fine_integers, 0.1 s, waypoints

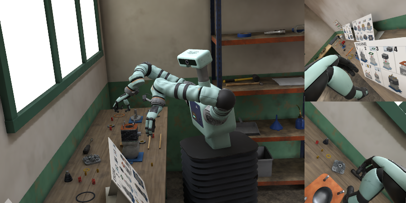R 512 -98 274, 1 7 -100, 98 -22 0, 21, tips 14 16 91, 13 63 92, 6 36 62. L 448 404 331, 8 2 -100, -49 -87 -6, 40, tips 13 -13 105, 18 -66 105, 4 -66 105. Base. Camera 711 1808 886, -19 -94 -28, -97 21 -7
51216,-9773,27370,-24126,-19341,-812,2081,1355,1621,9094,1349,6280,9169,556,3644,6232,44796,40444,33116,-29920,7946,-1151,4038,1282,-1276,10453,1779,-6585,10533,366,-6564,10511,0,0,0

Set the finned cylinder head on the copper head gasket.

51200,-9775,27360,-24130,-19344,-809,2036,1261,1627,9189,1344,6285,9163,558,3570,6097,44783,40435,33129,-30017,7805,-1151,4078,1280,-1219,10450,1779,-6567,10531,388,-6556,10507,-71,170,-232
